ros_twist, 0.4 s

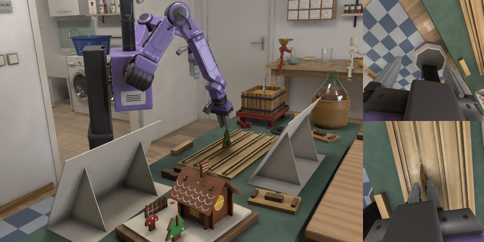R 469 -220 135, 25 21 -95, 65 -76 1, 17. L 424 164 309, 0 -1 -100, -1 -100 1, 94. Camera -14 -1664 625, 18 94 -29, 98 -20 -4

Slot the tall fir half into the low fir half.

right_twist: {linear: {x: 0.001, y: 0.001, z: -0.001}, angular: {x: 0.00, y: 0.00, z: 0.00}}
right_gripper: {position: 0.017}
left_twist: {linear: {x: 0.000, y: 0.000, z: 0.000}, angular: {x: 0.00, y: 0.00, z: 0.00}}
left_gripper: {position: 0.094}
